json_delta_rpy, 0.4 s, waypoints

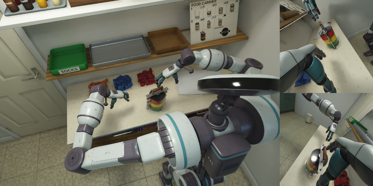R 523 8 1090, -1 0 -100, 13 99 0, 119, tips 22 -13 152, 34 129 154, 9 130 154. L 542 387 951, 0 1 -100, -25 97 1, 119, tips 21 14 152, 30 -130 154, 6 -130 154. Base. Camera -160 389 2036, 56 -14 -81, -27 -96 -2

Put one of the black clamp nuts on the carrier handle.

{"right": {"position": {"x": -3.4, "y": -82.3, "z": -6.8}, "rotation": {"roll": -0.1, "pitch": 0.1, "yaw": -11.9}, "grip": 0.77, "thumb": {"thumb_x": -0.6, "thumb_y": 18.5, "thumb_z": 1.7}, "index": {"index_x": -0.1, "index_y": -16.7, "index_z": 1.1}, "middle": {"middle_x": 0.0, "middle_y": -13.8, "middle_z": 0.0}}, "left": {"position": {"x": 0.4, "y": 0.8, "z": 0.3}, "rotation": {"roll": 0.1, "pitch": 0.0, "yaw": 0.0}, "index": {"index_x": 0.0, "index_y": 0.1, "index_z": 0.0}, "middle": {"middle_x": 0.0, "middle_y": 0.1, "middle_z": 0.0}}}
